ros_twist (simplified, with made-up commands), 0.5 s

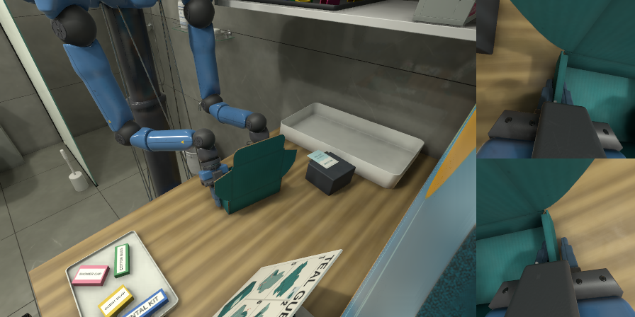R 522 -33 20, 52 -9 -85, -18 -98 -1, 24. L 553 176 21, 51 -8 -86, -15 -99 0, 15. Base. Camera 1010 -357 668, -61 50 -62, 63 77 0

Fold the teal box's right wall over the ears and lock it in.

right_twist: {linear: {x: -0.003, y: -0.001, z: 0.025}, angular: {x: -0.02, y: 0.00, z: -0.01}}
right_gripper: {position: 0.027}
left_twist: {linear: {x: -0.001, y: 0.001, z: 0.002}, angular: {x: 0.00, y: 0.00, z: 0.00}}
left_gripper: {position: 0.013}
cmd_vel: {linear: {x: 0.000, y: 0.000}, angular: {z: 0.000}}
